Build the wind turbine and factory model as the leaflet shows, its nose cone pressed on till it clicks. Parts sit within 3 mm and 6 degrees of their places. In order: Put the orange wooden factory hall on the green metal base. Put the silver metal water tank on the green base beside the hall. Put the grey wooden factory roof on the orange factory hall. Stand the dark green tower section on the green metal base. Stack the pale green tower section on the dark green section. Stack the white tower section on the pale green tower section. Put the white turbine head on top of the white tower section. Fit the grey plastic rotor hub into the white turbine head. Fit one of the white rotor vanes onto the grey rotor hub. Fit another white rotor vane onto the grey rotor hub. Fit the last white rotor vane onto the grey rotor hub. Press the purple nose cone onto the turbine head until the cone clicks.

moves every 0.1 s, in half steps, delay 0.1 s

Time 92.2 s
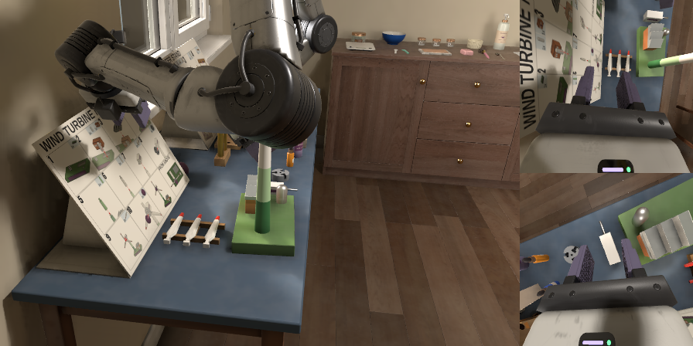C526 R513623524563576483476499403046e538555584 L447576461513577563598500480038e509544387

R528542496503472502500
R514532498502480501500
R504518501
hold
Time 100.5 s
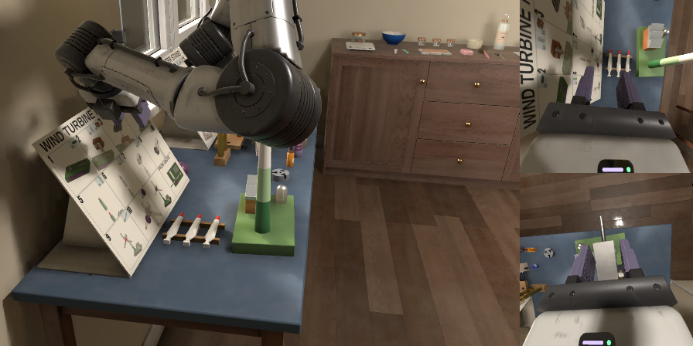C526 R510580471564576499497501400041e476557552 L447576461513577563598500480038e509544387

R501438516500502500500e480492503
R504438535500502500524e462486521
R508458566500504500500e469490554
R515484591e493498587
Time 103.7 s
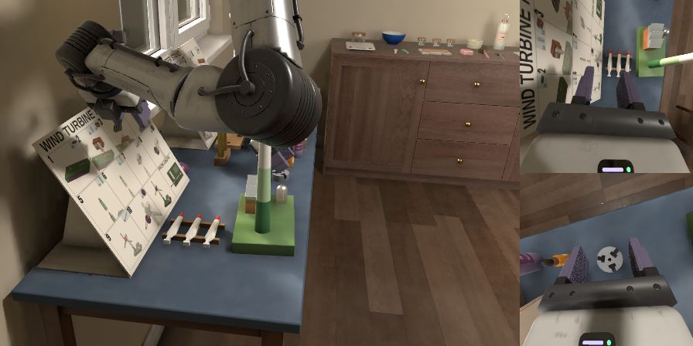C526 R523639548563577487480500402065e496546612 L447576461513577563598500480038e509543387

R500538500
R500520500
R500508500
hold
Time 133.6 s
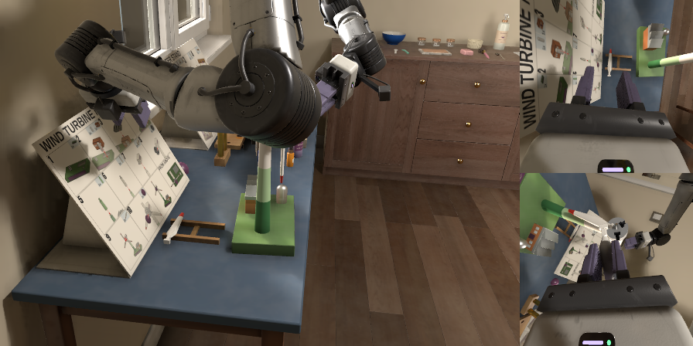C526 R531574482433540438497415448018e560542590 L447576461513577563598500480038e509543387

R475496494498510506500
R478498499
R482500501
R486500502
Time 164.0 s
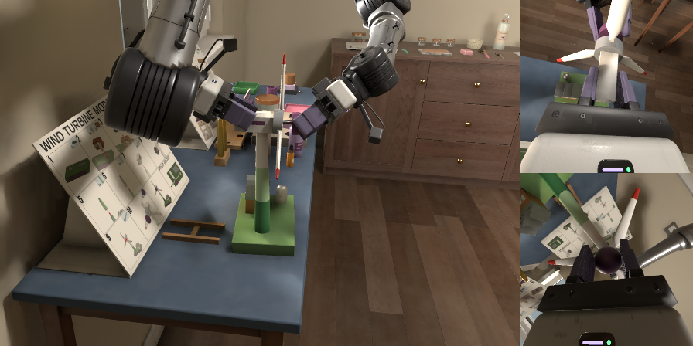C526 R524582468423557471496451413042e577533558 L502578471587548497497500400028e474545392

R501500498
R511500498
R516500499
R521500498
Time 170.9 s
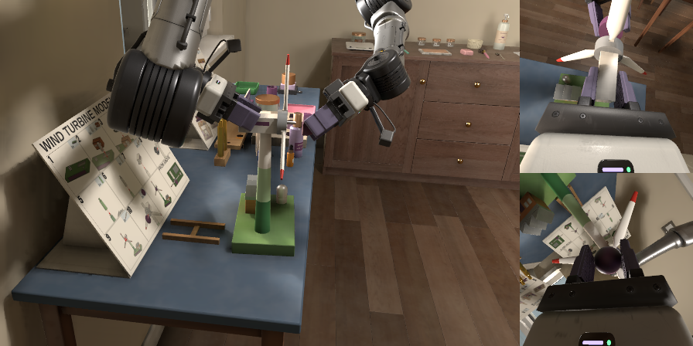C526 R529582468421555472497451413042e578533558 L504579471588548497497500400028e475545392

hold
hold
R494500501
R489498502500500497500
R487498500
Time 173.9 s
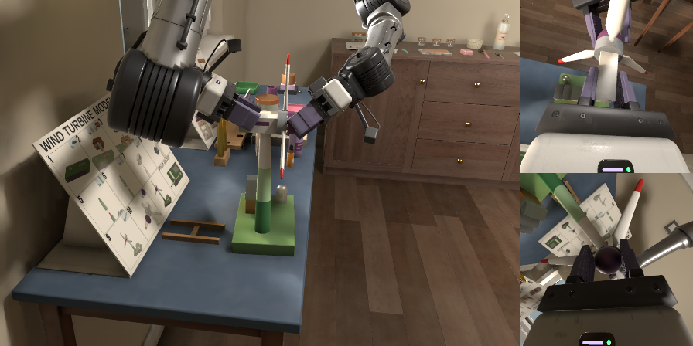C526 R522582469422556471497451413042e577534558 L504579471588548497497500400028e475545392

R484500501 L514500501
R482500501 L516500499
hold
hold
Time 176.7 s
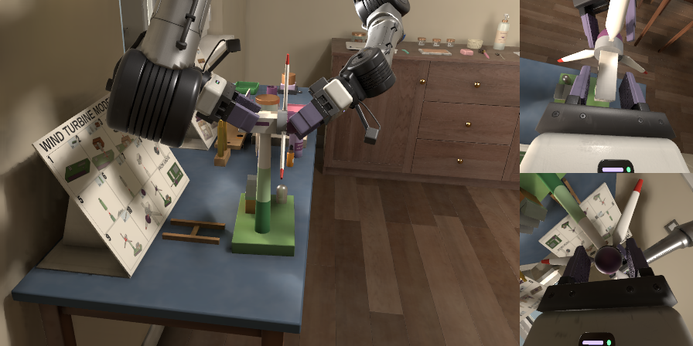C526 R524582468422555472497451413058e577533558 L502578471588548497496500400048e473545392

R577474507 L433456503
R578458513 L429448505e446482505
R571450515e524470525 L432446504e433472503
R555458513e509486524 L446456502e442474501
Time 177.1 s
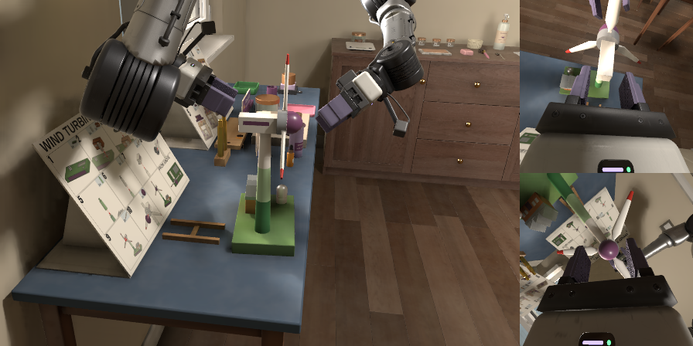C526 R539576470422555471497451413058e582527563 L489568472588548497496500400048e462541393

R540472507e504496515 L462470501
R522486504 L483484500
hold
L500500500
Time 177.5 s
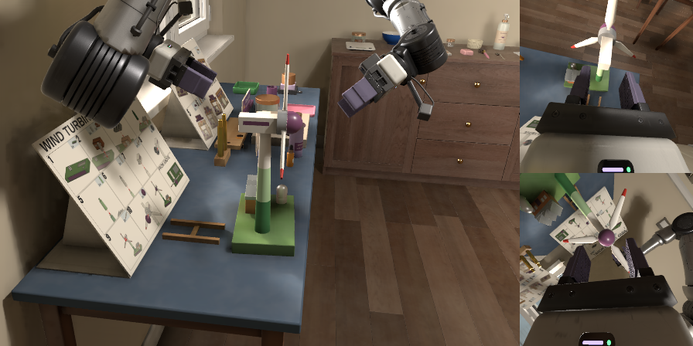C526 R547570472422555472497451413058e583526565 L482563472588548497496500400048e457539393

hold
hold
L500500500
hold
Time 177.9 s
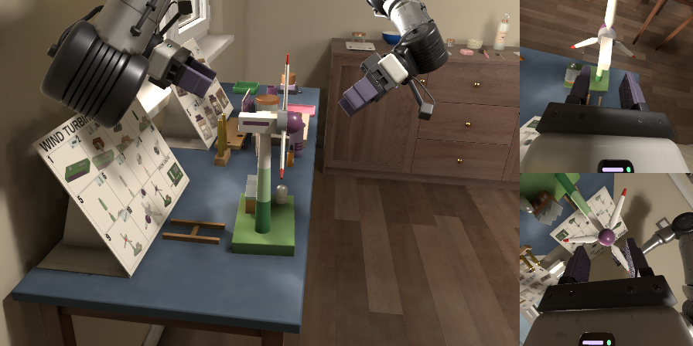C526 R547570472422555472497451413058e583526565 L482563472588548497496500400048e457539393

hold
hold
hold
hold
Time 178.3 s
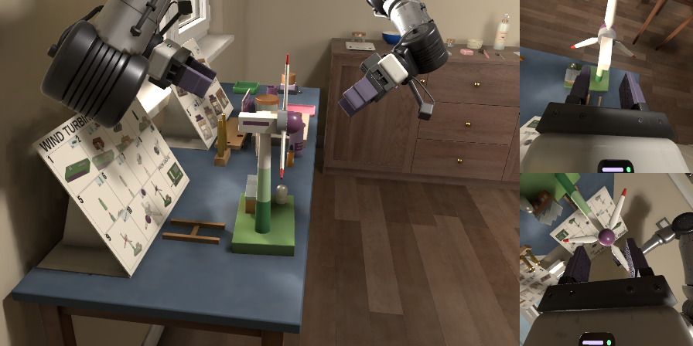C526 R547570472422555472497451413058e583526565 L482563472588548497496500400048e457539393

done
